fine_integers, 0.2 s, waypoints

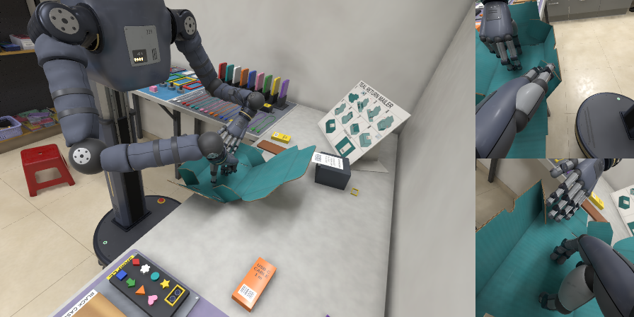R 463 -15 867, 0 1 -100, -11 99 1, 57, tips 15 12 124, 24 84 126, 6 84 125, -10 41 65, -21 39 59. L 343 170 882, -46 -12 -88, -33 94 5, 30, tips 55 -104 74, 26 -143 97, 4 -154 101, -18 -145 97, -40 -123 86. Base. Camera 818 -591 1414, -38 74 -56, 85 52 12
46320,-1450,86699,-1759,31315,148,5667,1530,1194,12373,2376,8360,12554,593,8363,12481,-951,4054,6511,-2126,3911,5857,34300,17001,88196,4531,-26068,502,3000,5506,-10385,7420,2602,-14349,9683,415,-15422,10129,-1769,-14528,9703,-3966,-12292,8557,0,0,0

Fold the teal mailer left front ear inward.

46280,-1699,85490,-1621,31347,15,5831,1500,1014,12413,2359,8393,12579,591,8372,12477,-954,4056,6528,-2103,3912,5859,35616,19668,87829,4621,-26862,617,3001,5564,-10382,7368,2716,-14355,9616,423,-15314,10234,-1776,-14530,9702,-3971,-12332,8548,1,0,1
